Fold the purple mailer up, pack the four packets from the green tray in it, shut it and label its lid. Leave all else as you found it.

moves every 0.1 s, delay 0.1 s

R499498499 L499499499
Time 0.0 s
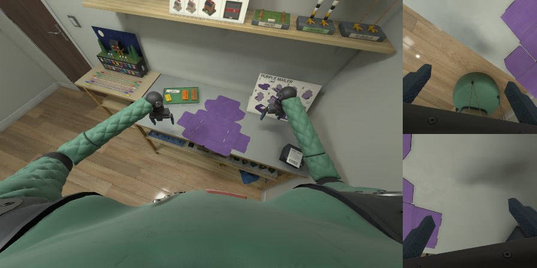C560 R616688390500600500600500505110e640656267 L436687376500600500600500505110e350635284

B500502498
B502508494
B504517487
B505525480
B507533474
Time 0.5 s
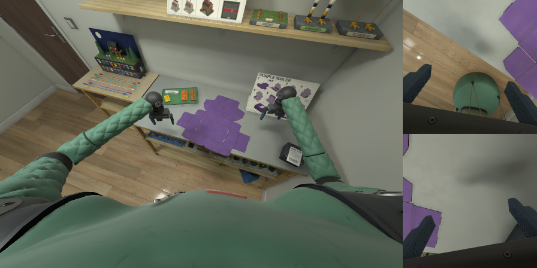C560 R615688390500600500600500505110e639656269 L435687377500600500600500505110e348635283

B509541469
B511547463
B512552459
B513557455
B514560453
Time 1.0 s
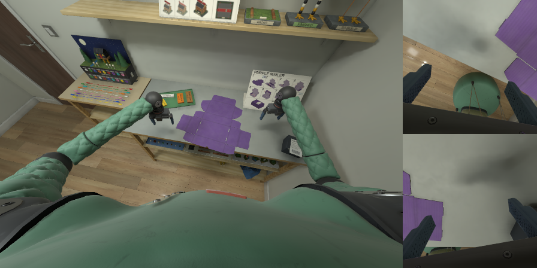C560 R615688390500600500600500505110e641656270 L436687377500600500600500505110e351635282

B515562452
B516565450
L499499499 B515563451
B514561452
B514559454
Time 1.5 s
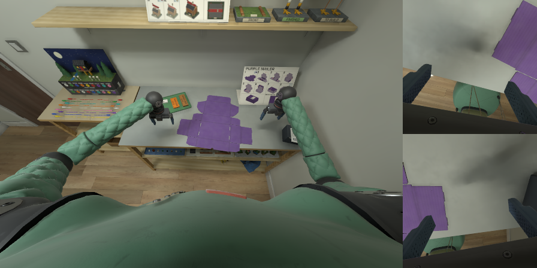C560 R616688390500600500600500505110e643656270 L437688377500600500600500505110e352635281

B513555457
B511548462
B510543466
B508536472
B507529477
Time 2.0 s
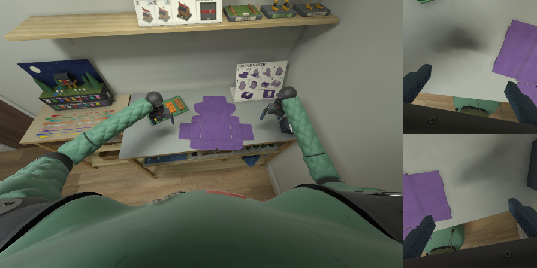C560 R617688390500600500600500505110e642656268 L437688376500600500600500505110e352635282

B505521483
B503512491
hold
hold
hold
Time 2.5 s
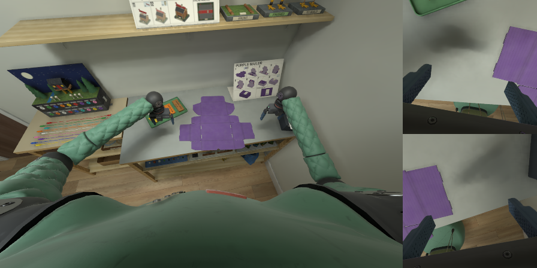C560 R617688389500600500600500505110e641656267 L437687376500600500600500505110e351635284

hold
hold
hold
hold
hold
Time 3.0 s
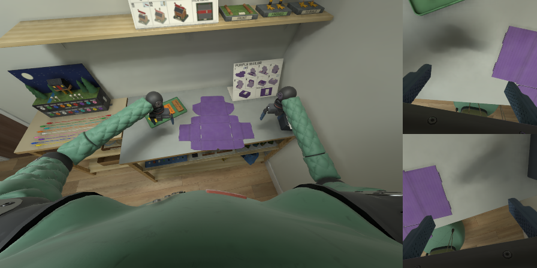C560 R616688390500600500600500505110e640656267 L436687376500600500600500505110e350635284

hold
R481508510500500500494 L517508512500500500494
R463517521500500500488 L534518526500500500488
R451523528 L545523534
R453522528500500500489 L543523535500499500487
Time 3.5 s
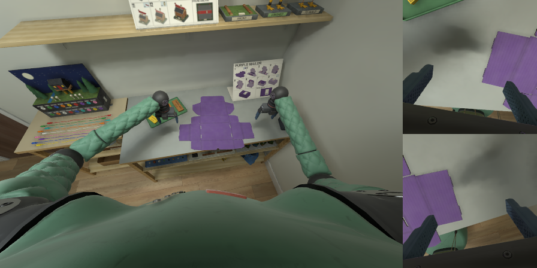C560 R606693396500600500600500505098e635658273 L445692384500600499600500505098e357639290

R453521526 L543522533
R453520525501499500494 L543522531501500500494
R453519524 L543520530
R454519524501499500494 L542520530501500500494
R454521525 L542521531501499500500e552502531
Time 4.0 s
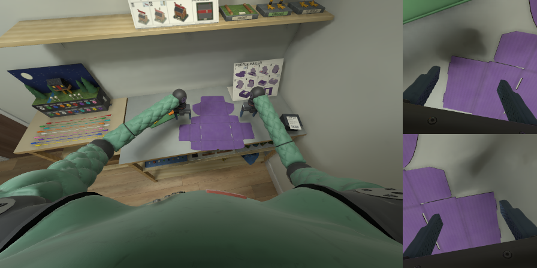C560 R582705409500600500600500506080e618663285 L467705401500600499600500505080e381646305

R457520525 L539520530
R470512516 L525512520
R489502505 L509504507
L499498499
hold
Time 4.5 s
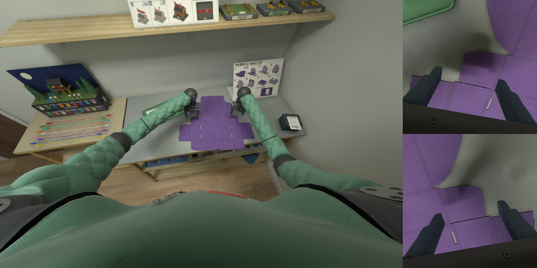C561 R568712416500600500600500506080e604663294 L481712411500600499600500506080e399646314

R499498498
hold
L499499500
R499498500
L498498499
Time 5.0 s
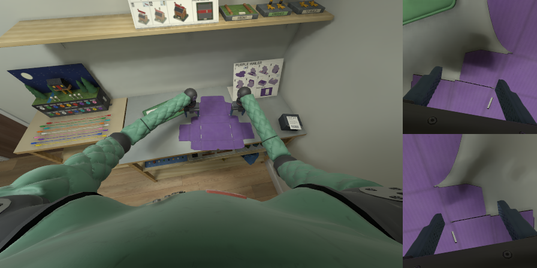C560 R568712417500600500600500506080e604664295 L480712411500600500600500506080e398646315

hold
R499498498
hold
R499504498500500501500 L502504498500500499500
R498513497500501503500 L506514498501500496500
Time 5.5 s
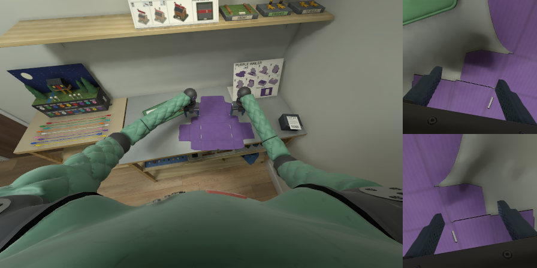C560 R568711417500600500600500506080e605664295 L480711411500600500600500506080e398646315

R497521495500501505500 L509522497501501494500
R496523494500500506500 L510524496501501494500
R497519495500500505500 L508519497500500495500
R499512497 L504512498
R500507499 L500507499
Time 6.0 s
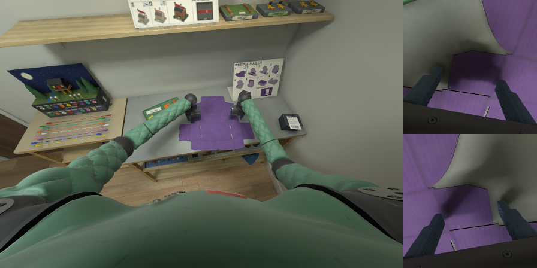C560 R566722415491600499599509506080e603666292 L484722410508600500599492506080e401650311

R499505499 L499505499
R499506499 L499505499
hold
hold
hold
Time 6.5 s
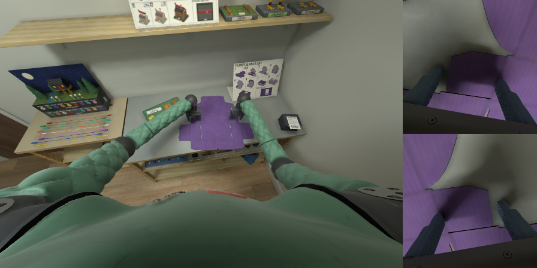C560 R567723416493600500600507505079e602666293 L485723411508600501600492506080e403651313

R498503499500500500500 L499502498500500500500
R497500498500500499500 L501500498500500502500
R492499498 L506500499
R487499498 L511499499
R487499497 L510499498
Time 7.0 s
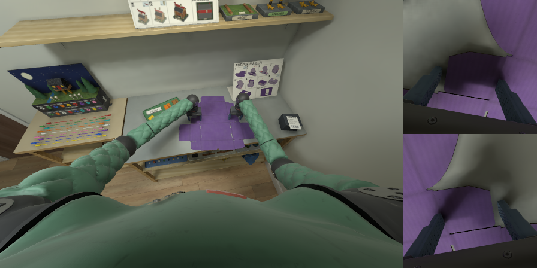C560 R565723415496600500600505505081e602666292 L486723410504600500600496506081e404650313

L505498498
R495496498501500496500 L503496498500500504500
R495494498501500489500 L504494498500500510500
R494491499501500486500 L505491499500500514500
R493491499501499486500 L505491499500501514500e523487520
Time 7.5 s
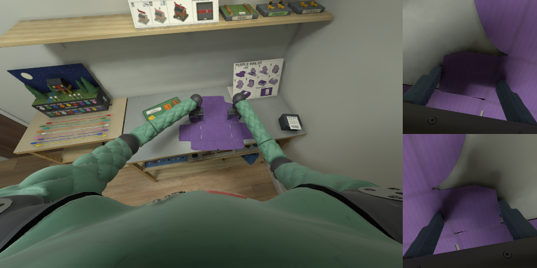C560 R564722414507600501600493505082e601666293 L487722410494600500600506506083e407650315

R492491499500499486500 L506491499500501514500e525487520
R493492499500500487500 L505491499500500512500e524490517
R499497499500500497500 L499497498500500503500e509497507
R506502499500500507500 L492501498500500493500e493503496
R506504499500500514500 L491504498500500486500e486507489
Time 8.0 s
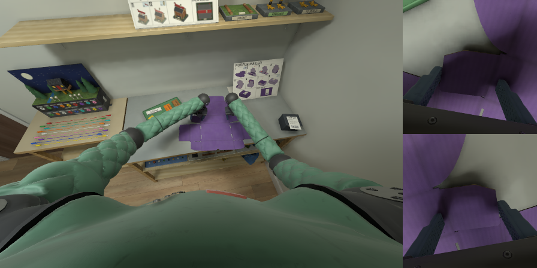C561 R563720414523597501597477505080e599664296 L487721410477597499597523505081e413645321

R504504499500500516500 L494505499501500483500e486508487
R501505498499500517500 L498506498501500482500
R500504499499500516500 L498505499501500484500
R495503499500500511500 L503503500501500490500
R491500499 L509500501
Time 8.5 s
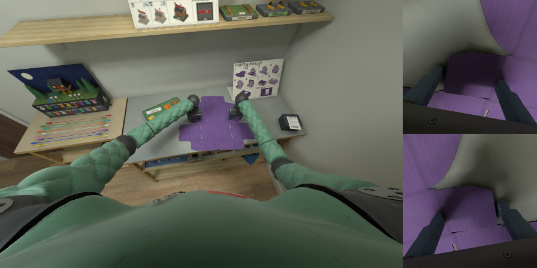C560 R565723415496600500600504505080e602666292 L486724410504600501600496506080e404650313

R492499499 L508499500500500499500
R495498499 L504498499
R494490499500500501500 L504490499500500498500
R492481499500500503500 L505481499500500497500
R489475499500500504500 L509475499500500496500
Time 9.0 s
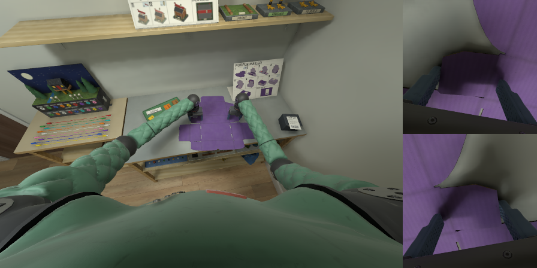C560 R563721414494600500600506505082e601666292 L488722410506600501600494506083e404650313

R486475498500499504500 L512475498501500495500
R482476498500499505500 L516476499501501495500
R479480498500500505500 L519479499500501495500
R477483498500500506500 L522482500500500494500
R475487498499500508480 L524487500500500492480
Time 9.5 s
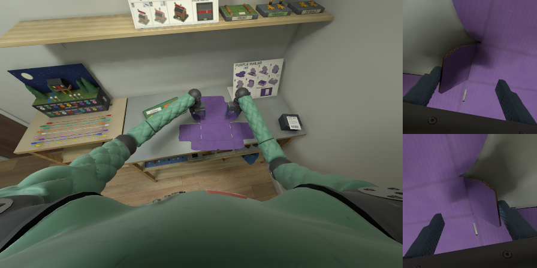C560 R556710414487599500599513505080e600667293 L495710411512599501599487505081e405650314

R473492498499500511500 L526493500501500488500e513504501
R472499498500500515465 L526499500501500485465
R474508498500500517500 L523508499501500483500
R476516497499500517500 L522517499501500483500
R479524498499500511500 L519525500501500488500
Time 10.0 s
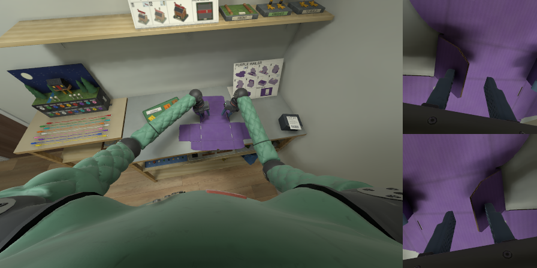C560 R543710413464593498593536505045e592670291 L508710411536593502593464505045e409653311

R487525499 L513525500500500496503
R499505499501500499500 L500504499500500501500
R513481499501500495519 L486480497500500505520
R522477496501500489500 L477477495500499511500
R523488491501500484526 L475488490500499515507
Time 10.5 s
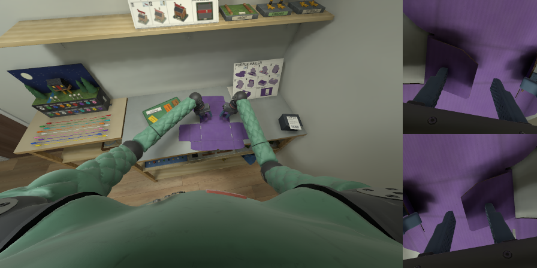C561 R542713413462593498592538505045e589671289 L509713411538593502593462505065e411656308

R524498480501500484500 L476498478499500515500
R523501469500500487504 L479502467499500512500e484498496
R522503458500500491500 L481504456499500510500
R520504451500500493500 L482504449500500508504
R520506447500500494500 L483505445500500507500
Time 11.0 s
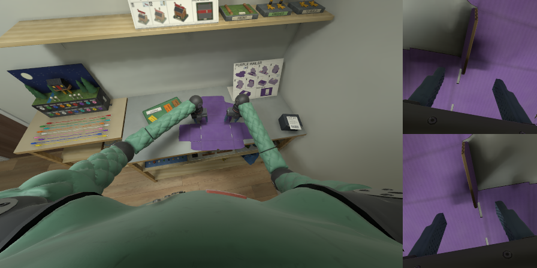C561 R555713399484599500599516506074e601671281 L498713396515599501599485506076e401654306

R519505447500500494504 L483506445499500506500
R519505448500500494500 L484506447499501506500
R520506448500500493500 L483506447499500506504
R519506449500500493500 L484506447499500506500e479504478
R518506451500500494500 L484506449499500506500e481502479
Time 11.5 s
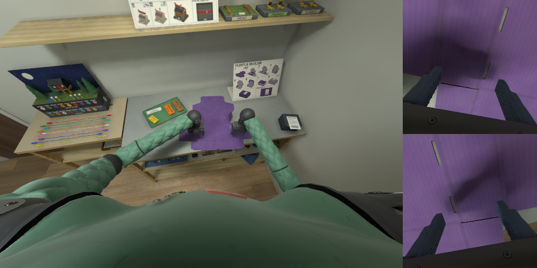C560 R566716373496600501600504506078e615673258 L490716369504600501600495506080e389659293

R511503468 L489503468e489501488
R504500487499500499503
hold
hold
hold
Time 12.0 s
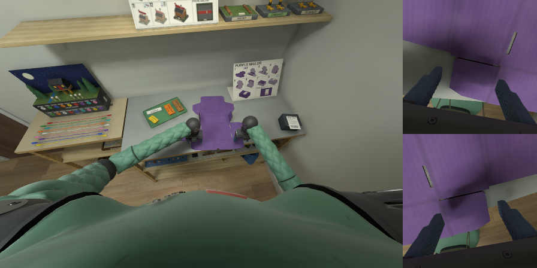C560 R570718363500600500600500506081e621672248 L487718358500600500600500506080e383660287

hold
hold
hold
hold
R498507500501500499500 L500507499
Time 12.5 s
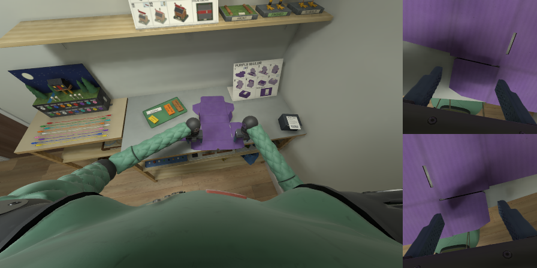C560 R570718363500600500600500506081e621671247 L487718358500600500600500506080e383660287

R498514501 L501515500
R497514500500500502500 L501515499500500498500
R497508500500500506500 L501509500500500495500
R492504499500500505500 L506504499500500495500
R487500498 L511501499501500497500
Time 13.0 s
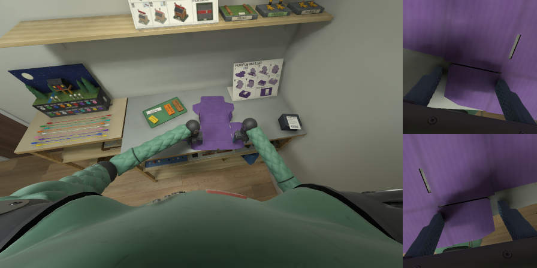C560 R569723363495600500600505506081e620672246 L488724358504600500600496506080e384661284

R488499498500500501500 L510500499
R495499499500500500500 L504500499500500500500
R496497499500500495497 L504497499500500505500
R496494499501500489500 L504494499500500510500
R495492499501500486500 L505492499500500513500
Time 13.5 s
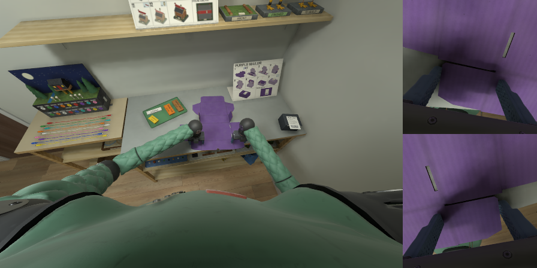C560 R567723363501600500600499505083e618673247 L490723359499600500600501506082e387662286

R494491499501500486500 L505492499499500514500
R493491499501500486500 L506492499499500514500
R493493499500500487500 L505493499499501512500
R500497498500499496500 L499497499500501503500e504497508
R506502499500499507500 L492501498501500493500e486498495
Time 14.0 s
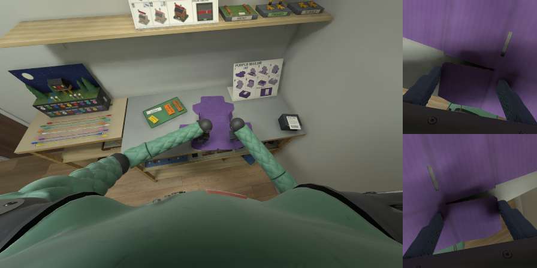C560 R566720363527596502596473505083e617672254 L491720358474597498596526505083e396661295

R507504499500500514500 L491505498501500486500
R503505499499500517500 L494506498501500484500
R501506498499500518500 L497506498501500482500
R500505499500500516500 L499505499501500483500
R495503499500500510500 L504503500500500489500
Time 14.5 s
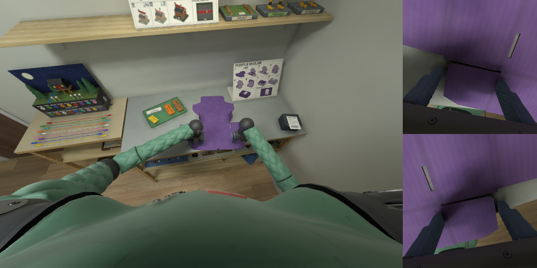C560 R568723363501600500600499506080e619672248 L489723358499600500600501506080e387661287

R491500499 L508501500
R492499500 L507500500
R495498500 L504499500
R495490499500500502500 L505491500501500498500
R494481499500500503500 L506482500501501496500
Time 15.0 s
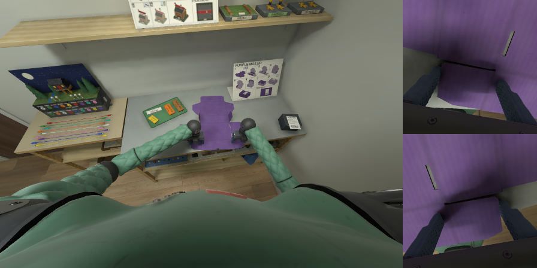C560 R566723363495600500600505505083e618673247 L490723358505600500600495506083e385662285

R490476498500500504500 L509475499501501495500
R486476498500500504500 L512475498500500495500
R482477498500500505500 L516476498500500495500
R479479498500500505500 L519479499500500495500e509500508
R477483498500500506500 L522483500500500494500e511501507
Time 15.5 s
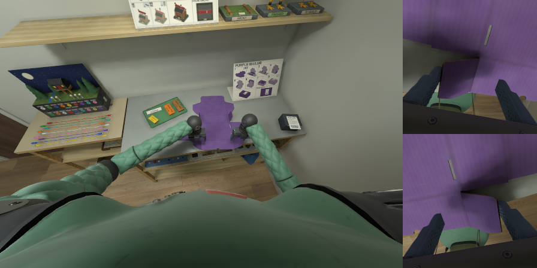C560 R561712363489599500599511505081e618673248 L495712359511599501599489505080e386661286

R475487498499500508480 L525487500500500492480e512503504
R473493498499500511500 L526493500501500489500
R472498498500500515465 L526499500501500485466
R473508497500500517500 L524509499501500482500
R476517497499500517500e476509491 L522517500501500483500
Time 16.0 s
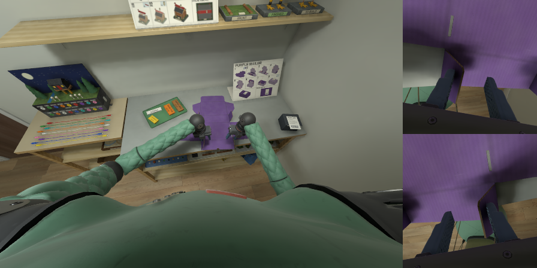C560 R548709362471596499595529505045e610676246 L508709359529596501595471505046e390663285

R480525498499500512500 L518525500501500488500
R487525499500500504503 L512524500501500496503
R500505500501500498500 L499505500500500501500
R514481501501500494520 L486481500500500505520
R523477504501500488500 L477478502500500511500
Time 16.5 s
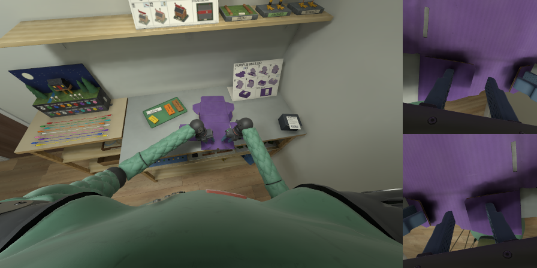C560 R543716362460592498592540505058e603679243 L514716360540592502591460505058e394668280

R524490507500500483524 L474490505499500517524
R529500517501500481500 L468499515499500520500
R533505527501500481525 L464505523499500519525
R538507534501500482500 L458508531499500518500
R540508536500500484500 L455508532500500516500e495482526
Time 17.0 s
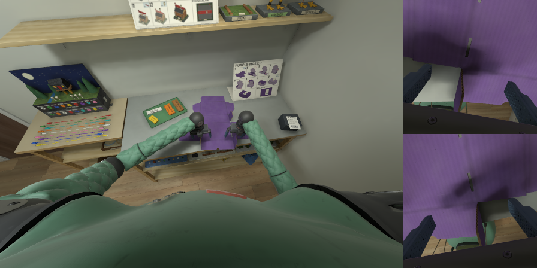C560 R558714371489599500599511505110e612675253 L498714367512599500599488505110e391662290

R545506532500500490500 L451506529500500510500e485483517
R547504526 L448504523e477486505
R549503523 L446504519e473487499
R547502522 L449503518
R530500515 L468501512
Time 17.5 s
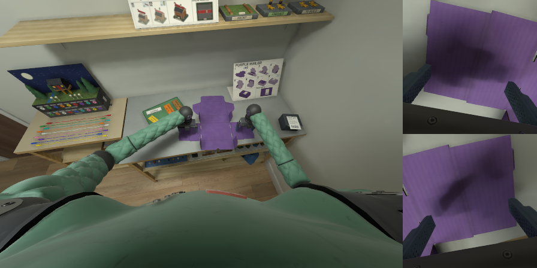C560 R582717386500600500600500506110e620668265 L472718380500600500600500505110e381653294

R511500505 L488500504
hold
L500499499
hold
hold
hold
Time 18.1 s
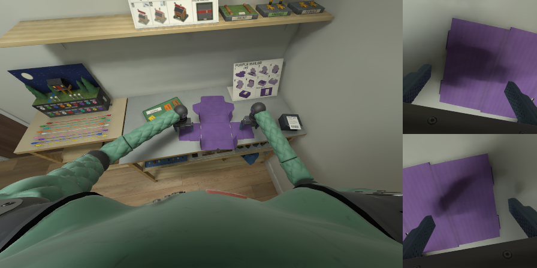C560 R587718389500600500600500506110e623666267 L467718382500600500600500505110e377651294

R498497498 L500498499
hold
R499498499
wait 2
R499506499 L500506499
R498512499500500501500 L500513499500499499500
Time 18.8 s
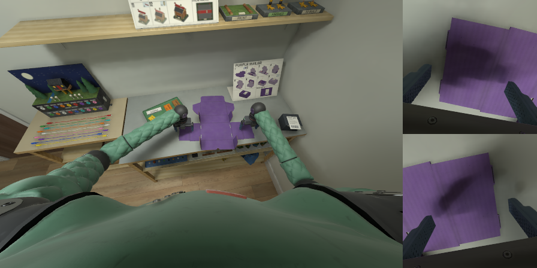C560 R587718389500600500600500506110e623666267 L467718382500600500600500505110e377651294

R498513499500500503500 L501514499500499497500
R497509499501500505500 L502510499501500495500
R492505499 L507505499
R488501498500500502500 L510501499
R489500498 L510500500500500499500
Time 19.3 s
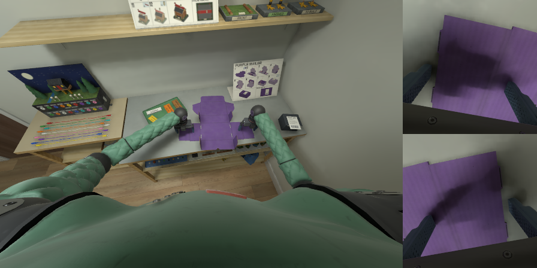C560 R585723389495600501600505506110e621668266 L469724382504600501600496506110e378654292

R495500499500500500500
R497498499500500498500 L503498500500500501500
R497496499500500496500 L503496499500500503500
R497495499 L503495499500500502500
L502496499
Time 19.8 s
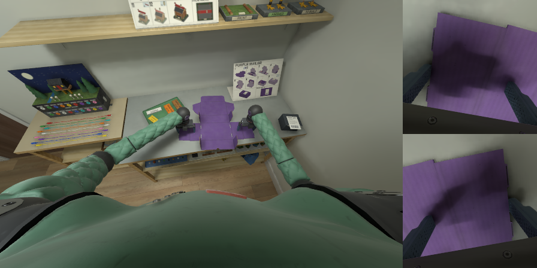C560 R584723389500600500600500505110e620668267 L470723382500600500600500506110e381654294

R500497499 L498497498
R503498499 L495498497
R503500499500500503500 L495501498500500497500
R501502499500500505500 L497502499501500495500
L498501500501500496500
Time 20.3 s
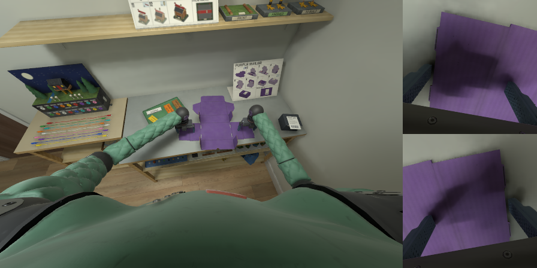C560 R585723389497600500600503505110e621668267 L469723382502600500600498506110e380654293

L499499499
R496500499 L503500500
R493500499 L506500500
L507500500
R496498499 L504499499
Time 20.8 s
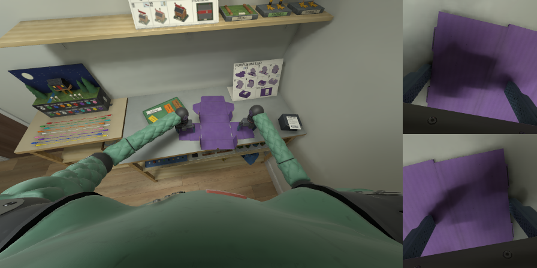C560 R584723389496600500600504505110e620668267 L470724383504600500600496506110e380654293

R496492499 L503493499
R496485499 L503485499500500499500
R494479498 L505478499
R491475498 L508475499500500498500e501494509
R487470498500500502500 L512470499500500497500
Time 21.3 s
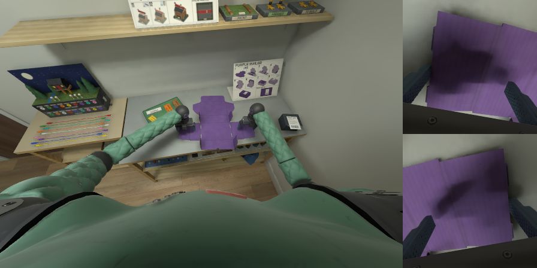C560 R583718389496600500600504505110e621668267 L471718382503600500600497506110e379653293

R483465499501499503500 L516466499501500497500
R479464499503499504500 L520464500504500497500
R475466498507500504500 L523466500507501497500
R472469497510500504500 L526469500510501496500
R469470497511499504492 L529471499512500496492
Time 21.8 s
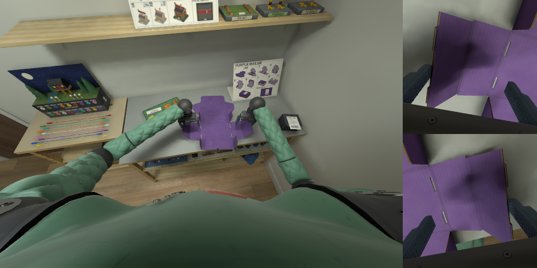C560 R574702388492599507600508506110e620668267 L480702383507600507600493505110e380651297

R468473496511499506500 L530474499512501495500
R467476497512499508476e483511490 L532476499512501493478
R467480497511498511500 L532479499512502490500
R466483496510497513484 L532483498512503488484e506507495
R464490496509496514500 L533490499510504487500
